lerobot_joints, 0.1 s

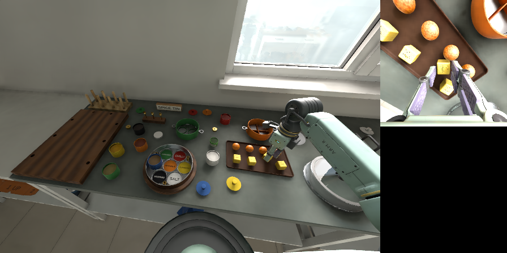R joints 88 91 -83 106 -88 96 -26, 627 -279 41, 0 0 -100, 70 -71 0, 34. Torso joints 619. Base. Camera 237 12 552, 70 10 -70, 14 -99 0
{"j1.pos": 87.6, "j2.pos": 90.7, "j3.pos": -83.4, "j4.pos": 105.7, "j5.pos": -87.5, "j6.pos": 96.0, "j7.pos": -26.4, "grip.pos": 28, "t1.pos": 619.4, "forward.pos": 0.0, "left.pos": 0.0, "turn_left.pos": 0.0}

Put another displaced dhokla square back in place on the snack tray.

{"j1.pos": 87.7, "j2.pos": 90.8, "j3.pos": -83.4, "j4.pos": 105.8, "j5.pos": -87.6, "j6.pos": 95.9, "j7.pos": -26.4, "grip.pos": 22, "t1.pos": 619.4, "forward.pos": -0.1, "left.pos": -0.1, "turn_left.pos": 0.0}
